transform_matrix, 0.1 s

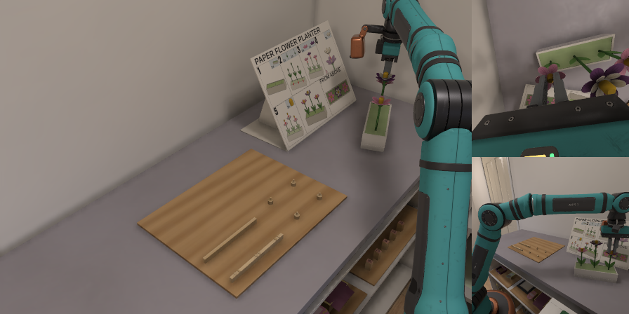R 776 -445 167, 0 0 -100, -70 71 0, 13. Camera -219 568 819, 73 -36 -58, -45 -89 -1
matrix: -0.711 -0.703 0.001 0.776 -0.703 0.711 -0.003 -0.445 0.001 -0.003 -1.000 0.167; gripper: 0.013

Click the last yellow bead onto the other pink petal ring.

matrix: -0.711 -0.703 0.000 0.775 -0.703 0.711 -0.003 -0.445 0.002 -0.002 -1.000 0.171; gripper: 0.000
